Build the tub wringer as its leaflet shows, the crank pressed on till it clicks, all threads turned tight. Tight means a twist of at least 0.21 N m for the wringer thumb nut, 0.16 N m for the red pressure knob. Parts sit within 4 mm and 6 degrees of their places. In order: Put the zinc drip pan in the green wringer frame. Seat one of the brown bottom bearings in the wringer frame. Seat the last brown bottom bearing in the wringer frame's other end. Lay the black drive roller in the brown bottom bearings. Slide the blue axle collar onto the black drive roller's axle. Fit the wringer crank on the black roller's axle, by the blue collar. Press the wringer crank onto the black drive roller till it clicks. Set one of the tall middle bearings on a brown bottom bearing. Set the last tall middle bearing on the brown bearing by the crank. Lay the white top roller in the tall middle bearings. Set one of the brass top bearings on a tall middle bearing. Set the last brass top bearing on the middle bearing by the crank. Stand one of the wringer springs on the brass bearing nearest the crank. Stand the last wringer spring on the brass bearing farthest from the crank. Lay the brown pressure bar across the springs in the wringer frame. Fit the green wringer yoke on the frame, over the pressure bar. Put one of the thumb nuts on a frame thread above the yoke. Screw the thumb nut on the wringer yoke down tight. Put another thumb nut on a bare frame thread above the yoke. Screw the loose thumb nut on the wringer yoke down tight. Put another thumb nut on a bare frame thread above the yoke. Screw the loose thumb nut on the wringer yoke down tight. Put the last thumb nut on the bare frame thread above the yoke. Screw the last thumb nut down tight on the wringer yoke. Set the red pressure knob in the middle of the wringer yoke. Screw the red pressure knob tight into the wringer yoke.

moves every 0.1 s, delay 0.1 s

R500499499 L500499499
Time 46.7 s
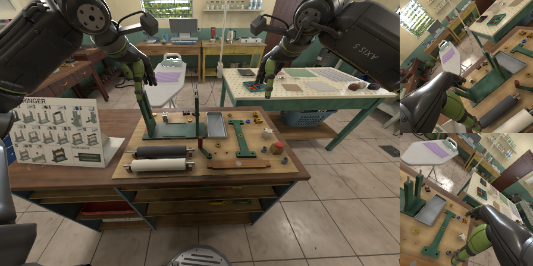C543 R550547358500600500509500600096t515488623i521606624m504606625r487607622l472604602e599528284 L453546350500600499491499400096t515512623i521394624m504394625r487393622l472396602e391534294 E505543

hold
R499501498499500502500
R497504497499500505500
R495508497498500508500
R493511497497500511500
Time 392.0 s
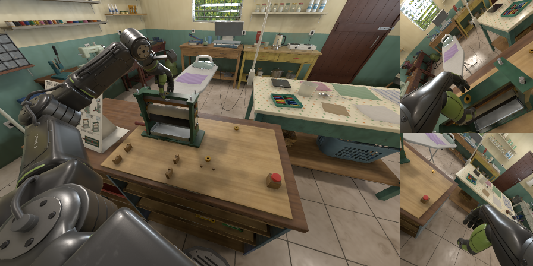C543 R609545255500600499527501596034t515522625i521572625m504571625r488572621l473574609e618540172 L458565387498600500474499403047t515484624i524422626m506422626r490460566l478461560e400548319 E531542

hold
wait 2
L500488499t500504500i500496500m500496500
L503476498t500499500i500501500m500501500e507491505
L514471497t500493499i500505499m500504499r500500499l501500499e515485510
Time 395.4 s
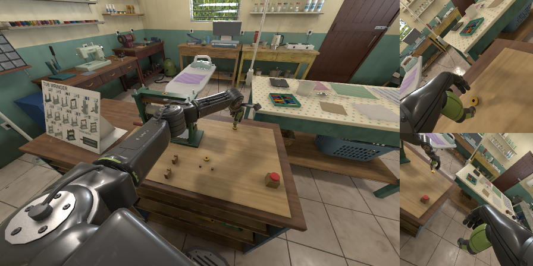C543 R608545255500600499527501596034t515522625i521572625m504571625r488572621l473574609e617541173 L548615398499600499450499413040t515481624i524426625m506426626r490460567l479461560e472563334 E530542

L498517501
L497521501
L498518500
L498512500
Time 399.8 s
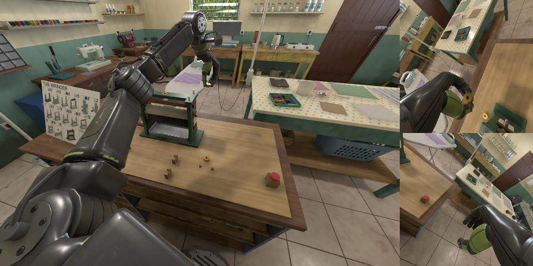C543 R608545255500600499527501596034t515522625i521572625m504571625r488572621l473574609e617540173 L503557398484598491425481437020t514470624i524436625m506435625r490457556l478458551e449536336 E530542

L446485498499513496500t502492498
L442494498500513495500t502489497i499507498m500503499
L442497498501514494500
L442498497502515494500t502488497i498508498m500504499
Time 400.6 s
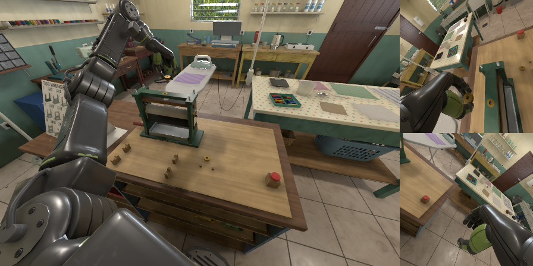C543 R608545256500600499527501596034t515522625i521572625m504571625r488572621l473574609e618540173 L458551397497600498404496471020t515470624i524435626m506435625r490457556l478458551e424538331 E530542

L489499498t501489497i499509497
L498499499t501490497i499508497m500503499
Lt501491498
Li498507498
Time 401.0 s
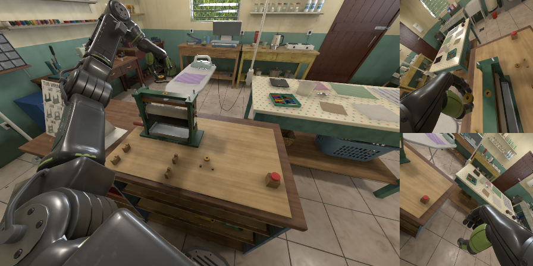C543 R608545256500600499527501596034t515522625i521572625m504571625r488572621l473574609e618540173 L453550397499600499403498475020t514471624i524436625m506435625r490457556l478458551e422537331 E530542

hold
Lt502489497
L500499498
L501499498
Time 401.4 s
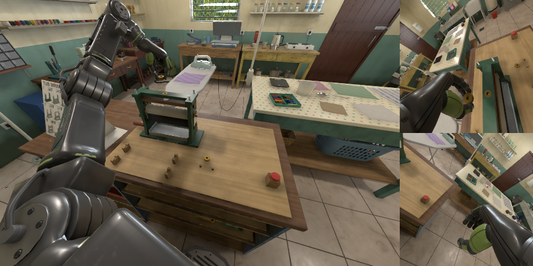C543 R608545256500600499527501596034t515522625i521572625m504571625r488572621l473574609e618540173 L453550397498600499403498475020t514471624i524436625m506436625r490457556l478458551e422537331 E530542

Lt501492498i499507498m500502499
hold
hold
B499504500
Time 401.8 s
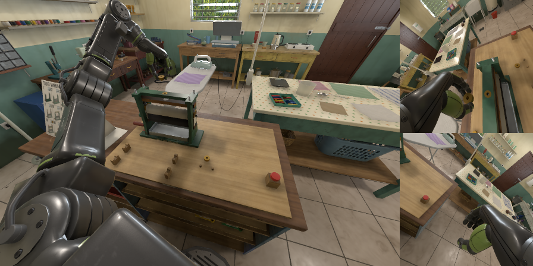C543 R608545256500600499527501596034t515522625i521572625m504571625r488572621l473574609e618540173 L454550397498600499403498475020t514471624i524436625m506435625r490457556l478458551e422537331 E530542

B496515500
B491529500
B488539500
B487544500
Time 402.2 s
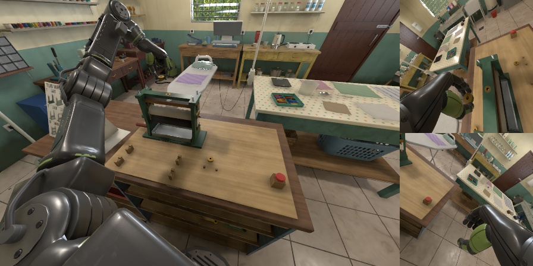C543 R607546256499600499527501596034t515522625i521572625m504571625r488572621l473574609e617540173 L453550397497600499403497475020t514471624i524436625m506435625r490457556l478458551e421537331 E530542

B488541500
L503498499 B491531500
B495516500
hold
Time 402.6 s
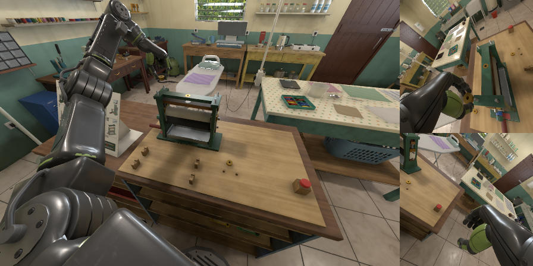C543 R609544255501600499527501596034t515522625i521572625m504571625r488572621l473574609e622540172 L454551397499600498403499475020t514471624i524436625m506435625r490457556l478458551e427537330 E530542

hold
hold
hold
hold
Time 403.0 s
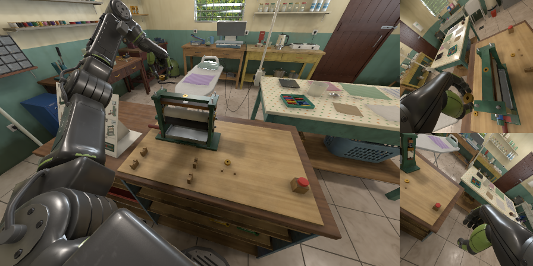C543 R608546256499600499527501596034t515522625i521572625m504571625r488572621l473574609e616541173 L454550397498600499403498476020t514471624i524436625m506435625r490457556l478458551e421537331 E530542

hold
hold
hold
hold
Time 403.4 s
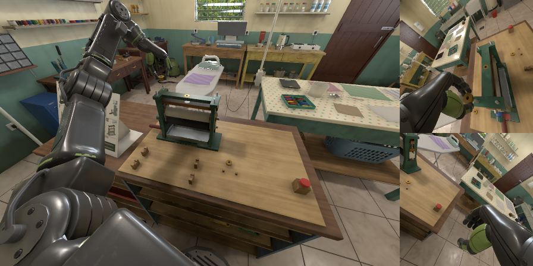C543 R608545256500600499527501596034t515522625i521572625m504571625r488572621l473574609e618540173 L454550397498600499403498475020t514471624i524436625m506435625r490457556l478458551e423537330 E530542

L500505498499500500500
L498512498
L497509499
L498502499
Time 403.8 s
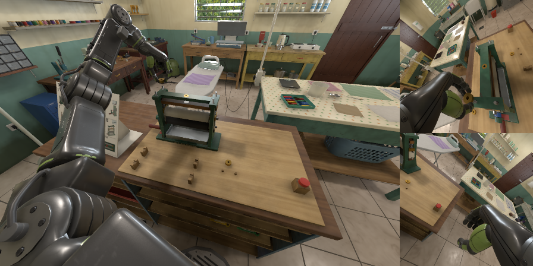C543 R608545256500600499527501596034t515522625i521572625m504571625r488572621l473574609e618540173 L453554396498600498403498475020t514471624i524436625m506435625r490457556l478458551e421539331 E530542

hold
Lm501501500
L500499498
L500503498
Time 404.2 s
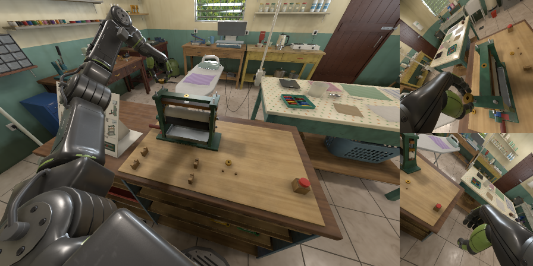C543 R608545256500600499527501596034t515522625i521572625m504571625r488572621l473574609e618540173 L453554397498600498403498475020t514471624i524436625m506435625r490457556l478458551e420540330 E530542

L500508498499499499500
L499509499
L499508499
L500504499
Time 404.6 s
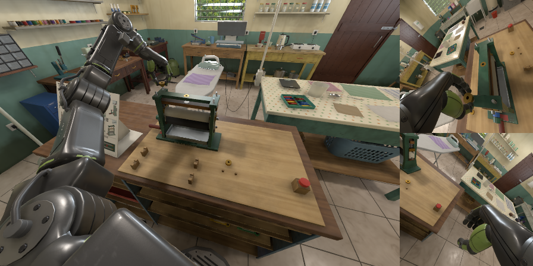C543 R608545256500600499527501596034t515522625i521572625m504571625r488572621l473574609e618540173 L453557396499600497403499475020t514471624i524436625m506435625r490457556l478458551e419542330 E530542

hold
hold
hold
L500501498502500500500t503491498m499503499
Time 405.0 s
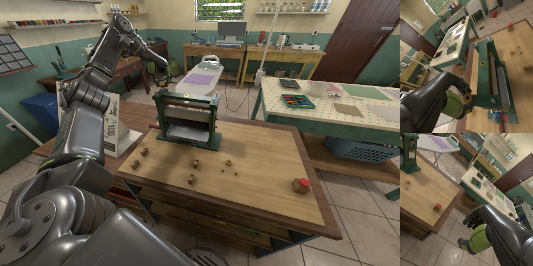C543 R608545256500600499527501596034t515522625i521572625m504571625r488572621l473574609e618540173 L453558396499600497403498474020t514471624i524436625m506435625r490457556l478458551e418543330 E530542

L500503498t503490498i499508498
L500503498m500503499
L500502498501501500500
L500501498501508500500
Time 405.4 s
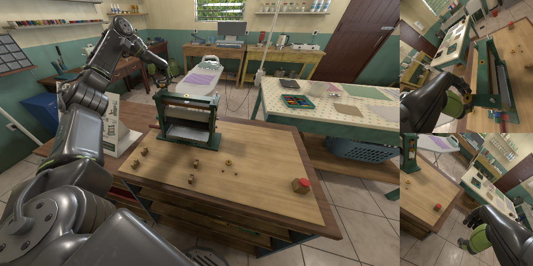C543 R608545256500600499527501596034t515522625i521572625m504571625r488572621l473574609e618540173 L453560396499600499403499475020t514471624i524436625m506435625r490457556l478458551e417544329 E530542

L500499499500516500500
L501498499500520500500
L501498499500521500500t502489497m500503499
L501499498500517500500t501494499i499504499m500502500
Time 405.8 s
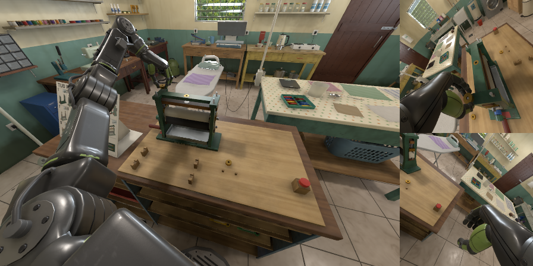C543 R608545256500600499527501596034t515522625i521572625m504571625r488572621l473574609e618540173 L453560397500600499400499497020t516471624i524437625m506435625r490457556l478458551e424541332 E530542

Lt499499500i500501500m500499500
L500498498t499502500i500498500m500497500
L499498498500501501500t499503500i500495500m500495500
Lt500503500i500495500m500495500
